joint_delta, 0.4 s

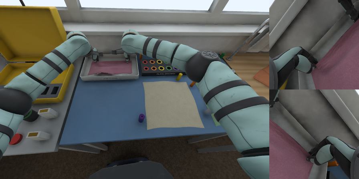R joints 100 30 -78 56 77 -72 82, 742 -53 22, 0 1 -100, 100 -6 0, 1, tips 14 25 105, 18 38 104, 3 39 105. L joints 82 35 -45 66 65 -82 62, 740 131 21, 0 0 -100, -100 6 0, 0, tips 6 -42 99, 17 -38 103, 4 -56 104. Torso joints 115. Base. Head -8 38. Camera 238 -12 441, 55 -11 -83, -13 -99 4

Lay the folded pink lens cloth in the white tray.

R500501500501499500500499t500510498i498496498m501497498 L504499502489502503489528t507523505i500480502m500497501 B500500500 E499500
